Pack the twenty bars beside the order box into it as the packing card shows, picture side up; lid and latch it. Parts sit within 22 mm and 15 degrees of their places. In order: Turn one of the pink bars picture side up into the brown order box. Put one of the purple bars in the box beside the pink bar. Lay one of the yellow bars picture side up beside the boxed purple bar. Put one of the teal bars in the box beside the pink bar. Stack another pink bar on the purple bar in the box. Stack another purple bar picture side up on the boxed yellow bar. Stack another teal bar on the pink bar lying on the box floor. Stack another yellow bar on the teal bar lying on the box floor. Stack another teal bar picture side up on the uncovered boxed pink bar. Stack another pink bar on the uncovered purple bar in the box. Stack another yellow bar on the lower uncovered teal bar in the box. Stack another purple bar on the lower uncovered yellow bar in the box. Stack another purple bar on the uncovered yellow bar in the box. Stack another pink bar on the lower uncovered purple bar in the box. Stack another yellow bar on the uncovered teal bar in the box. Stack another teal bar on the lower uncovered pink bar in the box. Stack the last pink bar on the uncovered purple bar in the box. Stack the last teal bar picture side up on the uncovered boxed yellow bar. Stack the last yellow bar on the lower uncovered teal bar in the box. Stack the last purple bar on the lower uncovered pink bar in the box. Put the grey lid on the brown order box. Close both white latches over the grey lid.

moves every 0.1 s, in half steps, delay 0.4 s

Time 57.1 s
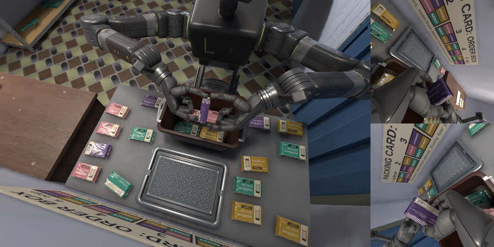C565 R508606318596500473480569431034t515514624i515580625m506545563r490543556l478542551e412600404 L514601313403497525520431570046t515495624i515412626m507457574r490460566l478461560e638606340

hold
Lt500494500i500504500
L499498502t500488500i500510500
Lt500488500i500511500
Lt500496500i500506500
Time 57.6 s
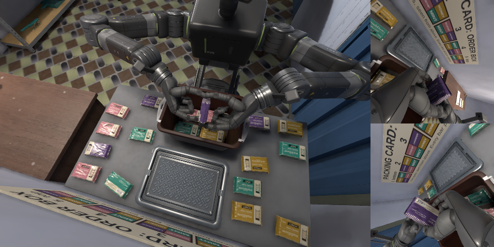C565 R508606318596500473480569431034t515514624i515580625m506545563r490543556l478542551e412600404 L511601313403497525520431570046t515495624i515412626m507457574r490460566l478461560e636606339

Lt500493499i501507499m500500499r500500499l500499499
Lt501482498i502517498m500500497r500500497l501500497
Lt502474496i503524496l501499497
L499498502m500500497r500500497
Lt502472494i502526494m500500497r500500497l501500498
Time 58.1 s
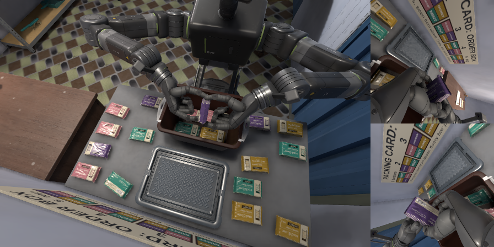C565 R508606318596500473480569431034t515514624i515580625m506545563r490543556l478542551e412600404 L511601313403497525520431570035t515488625i515418626m507457574r490460566l478461560e636606339

Lm500500497l500500498
Lm500500497r500500497l500500498
Rt502520497i501479497 Li503526495m500500497l500500498
Rt500507500i500493500 Lm500500497r500499497l500499498
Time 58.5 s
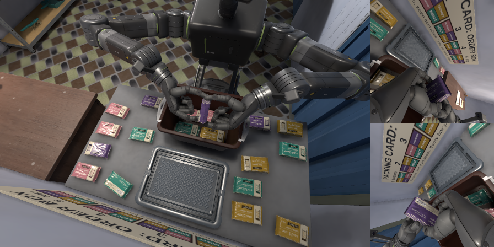C565 R508606318596500473480569431034t515514624i515581625m506545563r490543556l478542551e412600404 L511601313403497525520431570034t515487625i516420626m507457571r490460563l479460557e636606339

R499496502t500499500i501500500
R497498503t500499500i501501500 Lm500499498l500499498
R494498505t500498500i501501500 Lm500499498r500499498
R478498510t500498500i500501500
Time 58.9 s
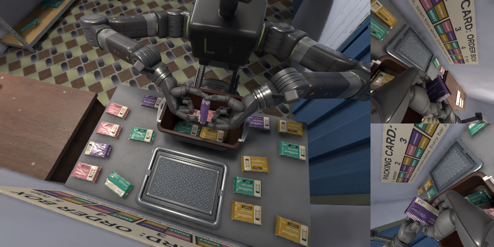C565 R508606318596500473480570431034t516514624i515581625m506545563r490543556l478542551e412600404 L511601313403497525520431570033t515486624i514420625m507457567r490460560l479460554e636606339

R456498513499500502500t500493500i500504500m500500502r500499501l500499501
R434502515500494515500t500493500i500506500m500499506r500499502l501497503 Lm500499499r499498499l500499499
R423506511497486530500t500495500i500504500m500500506r500498506l501498505
R427508504496478545500i500501500m500500506r500499504l501499503 L501496503496502492500
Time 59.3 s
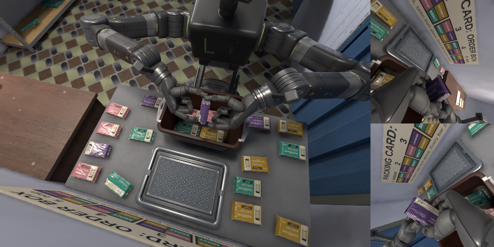C565 R507606318596500473480569431037t515512624i515584626m506545563r490543556l478542551e412601404 L511601313403497525520431570034t515486624i515419625m507456564r490459557l478459552e636606339

R440510498496474553500m500500505r500499506l500501504 L503494503488506484500
R447510494494470559500m500499504r500499505l500500503e513474479 L508492502479514472500
R449512494493470561500t500501500r500498503l500500503 L508490502472518464500
R449512496493470561500m500500501r500500502 L508490502466522456500
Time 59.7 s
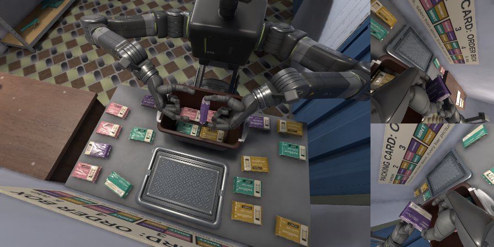C565 R496607321597510477476567429047t515505624i515589626m506544568r490542558l478540554e408604411 L511601313403497525520431570034t515486624i515419625m507455563r490457556l478458551e636606339

R449514496494472559500m500500501r500500501 L507490504463522452500e463452492
R447516496494472559500l501500501 L507490504463524451500e459444497
R447524496493472561500 L506490506461524450500
R444536497493470561500l501499501 L506490506461524450500
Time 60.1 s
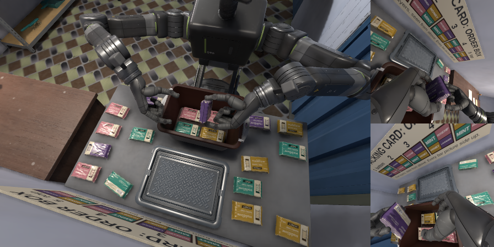C565 R483611320589546494468553422047t515505624i515589626m506543573r490540565l478540558e410601408 L512602313407517531514438577034t515486624i515419625m507455562r490457556l478458551e633602338

R440552496494472559500 L506496506462522448500
R434566496494472557500 L505502506464522449500
R434578498496474553500e492512504 L504512508463522451500
R435588498495476549500e491516508 L505528510461524450500
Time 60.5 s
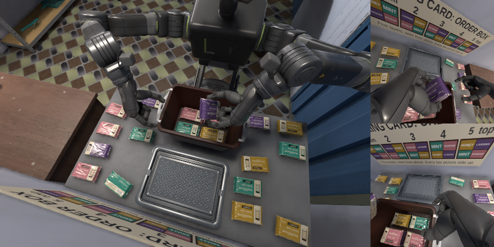C565 R471616320563578507466535413046t515505624i515589626m506543574r490540566l479540559e413596404 L514601314425555536510456589034t515486624i515419625m507455562r490457556l478458551e625592337

R446586498495480542500 L509540511463524452500e464468507
R466578500495488528500 L510550509465522453500
R485560501498494514500 L510552509467520458500
R495536503 L508546509475516467500
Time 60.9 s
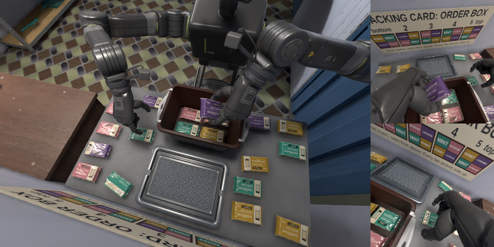C565 R456630319525596513473520406046t515505624i515589626m506543574r490540566l479539560e413597404 L516604314456586527513476596034t515486624i515419625m507455562r490457556l478458551e615582337

L506534506482510477500
L505516504491504489500
hold
R504496501
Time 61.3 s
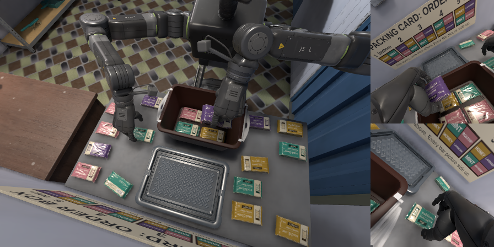C565 R447646318503599512480512403046t515505624i515589626m506543574r490540566l479539560e411601405 L519614315490599508523495597034t515486624i515419625m507455562r490457556l478458551e609577338

L501496503
hold
hold
hold
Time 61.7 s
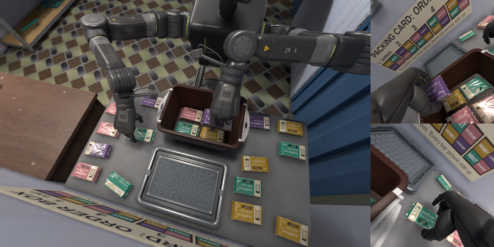C565 R447648318503599512480512403046t515505624i515589626m506543574r490540566l479539560e411602406 L520619316501600500528500596034t515486624i515419625m507455562r490457556l478458551e606576338

R504496501 L504496501
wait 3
R502498501 L501514503500502500500
R502500501 L501536503499502497500
R504512501 L503564503
R506526502 L501578503e497526484
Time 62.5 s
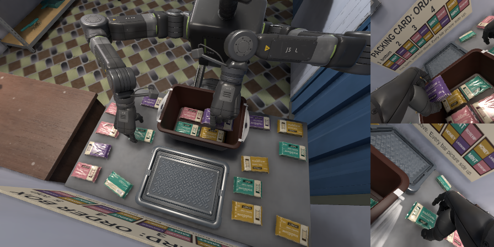C565 R447648318503599512480512403046t515505624i515589626m506543574r490540566l479539560e411602405 L520619316501600500528500596034t515486624i515419625m507455562r490457556l478458551e606576338

R505536504500498500500 L501590503e495532482
R503540503 L502590501e492536481
R501536503 L504580501
R501528503 L501564503
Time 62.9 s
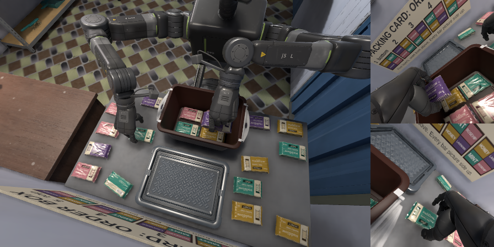C565 R448649318503599512480512403046t515505624i515589626m506543574r490540566l479539560e411602405 L520626316502600499528500596034t515486624i515419625m507455562r490457556l478458551e606579337

R501514503 L501548503
L501534503
L504516501
hold
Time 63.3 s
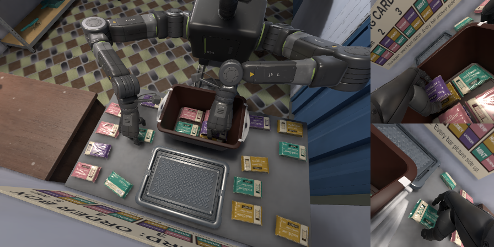C565 R448656318503599512481512403046t515505624i515589626m506543574r490540566l479539560e410605405 L520643316502600499528500596034t515486624i515419625m507455562r490457556l478458551e605586333

R502498501 L502498501
hold
hold
Rt500505500i500495500 L502494501t501486498i501514498
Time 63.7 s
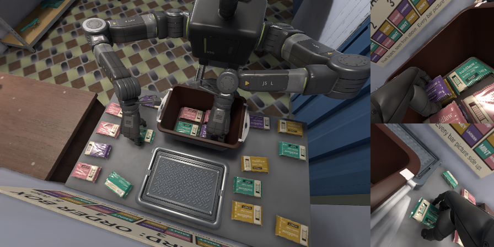C565 R448659319503599512481512403046t515505624i515589626m506543574r490540566l479539560e410606405 L520653316502600499528500596034t515486624i515419625m507455562r490457556l478458551e605590331

R502498501t500511500i500490500 Lt501500500i500501500
R501500503t500511500i500489500 Lt500501500i500499500
Rt499500500i500499500 L501490503t500501500i500499500
R501500503t500508499i501492499m500500499r500500499l500500499 L501472503t499501500i500498500
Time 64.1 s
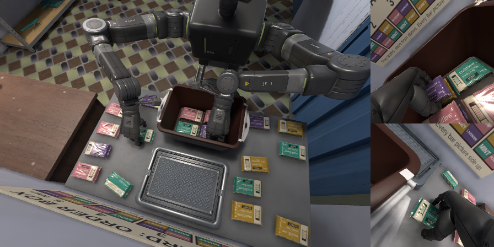C565 R448659318503599512481512403046t515505624i515589626m506543574r490540566l479539560e410606405 L520653316502600499528500596034t515486624i515419625m507455562r490457556l478458551e605590331

Rt501518498i502481498m500500497r500500497l500500497 L501450503t500502500i500498500e503474511
R499484502t502526496i502475496 L502422501t500502500m500500501e507460519
R497464503m500500497r500500497l501500497 L502398501t500502500i500501500m500501505r500501502l500501501
R493438502t502528494i502473494m500500497r500500497 L504386499t500501500m500501506r500502506l501502505
